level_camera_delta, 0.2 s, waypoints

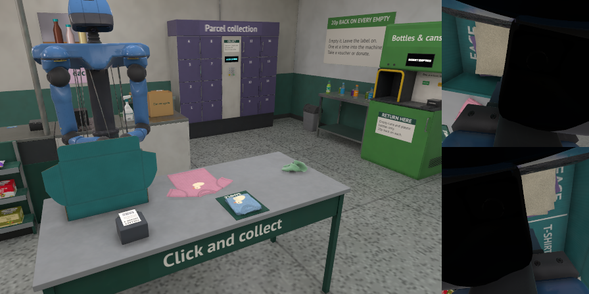R -629 737 1483, 4 100 -4, 45 -6 -89, 34. L -531 736 1532, 1 100 -6, -44 6 89, 34. Base. Camera 830, 0 34 94, 100 1 0

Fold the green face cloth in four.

R500477492498504499503 L506478495498496499505 B500500500
